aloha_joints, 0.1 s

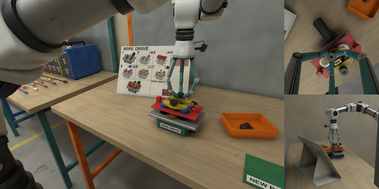R joints -30 117 30 93 -69 80 -5, 518 -415 948, 0 0 -100, -93 -36 0, 22, tips 0 -18 198, 15 9 199, -15 10 199. Torso joints 268. Base. Camera -4 -593 1205, 74 52 -42, 55 -83 -5
[-0.520, 2.043, 0.518, 1.617, -1.204, 1.402, -0.093, 0.13, 0.000, -0.018, 0.198, 0.015, 0.009, 0.199, -0.015, 0.010, 0.199, 0.268, 0.000, 0.000, 0.000]

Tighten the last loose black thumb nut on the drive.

[-0.509, 2.054, 0.496, 1.616, -1.189, 1.391, 0.103, 0.04, 0.000, -0.007, 0.194, -0.004, 0.000, 0.192, -0.001, -0.004, 0.193, 0.268, 0.000, 0.000, 0.000]
